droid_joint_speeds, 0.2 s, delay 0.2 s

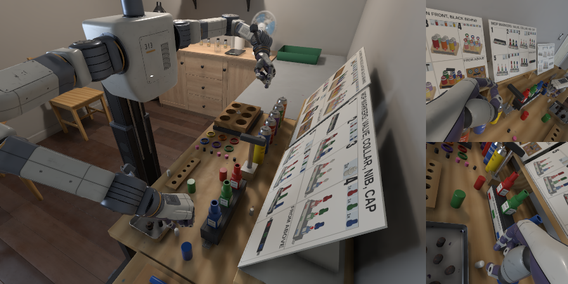R joints 93 83 -122 106 116 -34 -54, 438 -369 64, -1 0 -100, 57 82 0, 13, tips 15 27 125, 15 66 126, 6 43 75, -10 40 66, -22 39 60. L joints 91 76 -94 121 121 -34 24, 455 154 284, -26 -72 -64, -94 34 0, 0, tips 33 -78 95, 28 -110 121, 5 -40 64, -9 -38 59, -22 -37 55. Torso joints 777. Base. Camera 684 -635 601, -37 71 -60, 89 46 -1

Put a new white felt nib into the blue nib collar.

[-0.09, -0.08, 0.05, -0.13, 0.14, -0.22, -0.39, 0.87, 0.000, 0.000, 0.000, 0.000, 0.000, 0.000, 0.000, 0.000, 0.000, 0.000, 0.000, 0.000, 0.000, 0.000, 0.000, 0.00, 0.00, 0.00, 0.00, 0.00, 0.00, 0.00, 1.00, 0.000, 0.000, 0.000, 0.000, 0.000, 0.000, 0.000, 0.000, 0.000, 0.000, 0.000, 0.000, 0.000, 0.000, 0.000, 0.000, 0.000, 0.000, 0.00]
